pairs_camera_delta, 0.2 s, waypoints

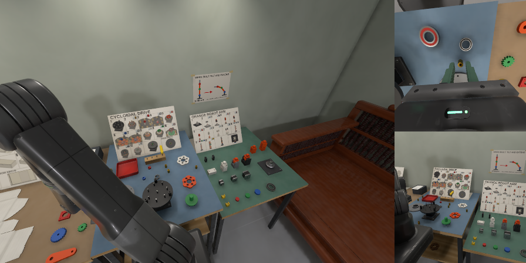R -376 376 683, 0 81 58, -94 19 -27, 26. Base. Camera 740, 0 -81 -58

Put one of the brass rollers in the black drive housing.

position x=+0 y=+9 z=+7 rotation rx=+0.0 ry=-0.1 rz=+0.1 | base forward=+0 left=+0 turn_left=+0.0
